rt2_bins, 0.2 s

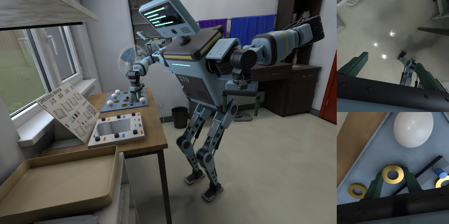R 289 -463 22, -1 -1 -100, 86 50 -1, 47. L 237 460 172, -1 1 -100, 41 -91 -1, 110. Base. Camera 840 856 474, -50 -78 -39, -82 57 -9

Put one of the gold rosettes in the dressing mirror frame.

0 135 132 147 128 128 123 168 128 128 128 128 128 128 0 128 128 128
